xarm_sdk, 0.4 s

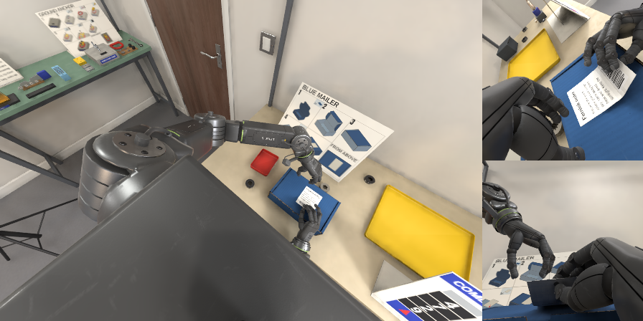R 380 -35 954, 73 66 -19, 52 -35 78, 0, tips 11 43 101, 18 51 104, 3 53 106, -11 81 102, -23 82 89. L 476 27 993, 0 1 -100, -11 99 1, 38, tips 13 -14 104, 17 -65 105, 4 -65 105, -10 -65 102, -23 -67 92. Base. Head 42 60. Camera 103 45 1600, 37 33 -87, 67 -75 0
right.set_servo_cartesian([380.4, -34.8, 953.8, 104.0, -36.8, 123.6])
right.set_gripper_position(0)
right.move_thumb(11.1, 42.8, 101.1)
right.move_index(18.5, 50.6, 104.3)
right.move_middle(2.9, 52.6, 106.5)
right.move_ring(-10.9, 81.3, 101.8)
right.move_little(-23.4, 81.9, 88.9)
left.set_servo_cartesian([475.6, 27.2, 993.1, 179.5, 0.1, -173.8])
left.set_gripper_position(404)
left.move_thumb(12.8, -13.8, 104.1)
left.move_index(17.5, -64.6, 105.1)
left.move_middle(3.7, -64.9, 105.3)
left.move_ring(-10.3, -65.2, 102.0)
left.move_little(-22.9, -67.1, 92.1)
base.move(0.0, 0.0, 0.0)
head.move(41.8, 60.0)

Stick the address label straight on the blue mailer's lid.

right.set_servo_cartesian([380.4, -35.1, 953.7, 104.0, -36.8, 123.6])
right.set_gripper_position(5)
right.move_thumb(11.4, 46.6, 99.4)
right.move_index(17.9, 47.4, 103.0)
right.move_middle(3.2, 50.5, 105.8)
right.move_ring(-10.9, 82.0, 101.9)
left.set_servo_cartesian([471.0, -30.9, 967.7, 179.5, 0.2, -173.8])
left.set_gripper_position(406)
left.move_thumb(12.9, -13.5, 104.1)
left.move_index(17.4, -64.3, 105.2)
left.move_middle(3.7, -65.1, 104.8)
left.move_ring(-10.3, -64.7, 101.9)
left.move_little(-22.9, -66.8, 91.7)
head.move(41.7, 60.0)
